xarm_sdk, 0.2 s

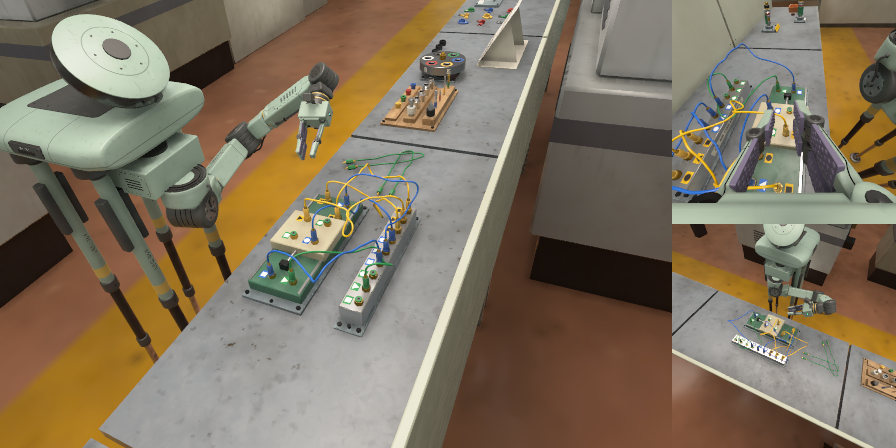R 483 227 260, 16 -86 -49, -99 -16 -5, 24. Base. Camera 1084 -712 893, -39 67 -63, 90 43 -9
arm.set_servo_cartesian([482.9, 227.0, 260.3, -174.4, -60.4, -85.8])
arm.set_gripper_position(169)
base.move(0.0, 0.0, 0.0)

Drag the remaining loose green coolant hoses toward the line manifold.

arm.set_servo_cartesian([483.0, 226.9, 259.9, -174.4, -60.5, -85.8])
base.move(0.0, 2.4, 0.0)
